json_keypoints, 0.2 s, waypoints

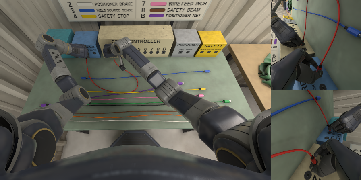R 647 144 58, 67 -12 -73, -1 98 -17, 12, tips 15 28 124, 15 66 125, 7 44 74, -10 40 66, -22 39 60. L 632 329 60, 60 12 -79, 2 99 16, 1, tips 22 -36 124, 16 -59 126, 7 -45 64, -10 -43 57, -21 -41 52. Base. Head 0 63. Camera 98 2 620, 45 0 -89, 0 -100 0
{"right": {"points": [567.4, 158.6, 145.8, 647.7, 128.1, 60.4, 647.3, 160.1, 54.8], "thumb": [14.8, 27.6, 124.3], "index": [15.4, 66.4, 125.1], "middle": [6.6, 43.6, 74.3], "ring": [-9.6, 40.3, 65.7], "little": [-21.5, 39.4, 59.7]}, "left": {"points": [560.1, 315.0, 155.1, 632.1, 339.6, 61.8, 631.7, 319.2, 58.4], "thumb": [22.2, -36.3, 123.8], "index": [15.6, -59.2, 125.9], "middle": [6.8, -44.7, 64.0], "ring": [-9.8, -42.7, 57.4], "little": [-21.3, -41.4, 52.0]}, "base": [0.0, 0.0, 0.000], "head": [-0.001, 1.101]}

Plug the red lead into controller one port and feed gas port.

{"right": {"points": [567.2, 158.5, 145.8, 647.5, 128.4, 60.4, 647.1, 159.7, 54.9], "thumb": [15.5, 27.2, 124.3], "index": [15.3, 66.1, 125.0], "middle": [6.2, 43.3, 74.1], "ring": [-9.6, 40.4, 65.4], "little": [-21.4, 39.4, 59.7]}, "left": {"points": [563.2, 314.6, 158.5, 631.6, 338.4, 62.3, 631.0, 318.7, 59.0], "thumb": [22.3, -47.9, 119.9], "index": [17.5, -46.8, 121.9], "middle": [6.8, -45.2, 62.7], "ring": [-9.9, -42.9, 56.5], "little": [-20.8, -41.5, 51.8]}, "base": [0.2, 0.0, 0.000]}
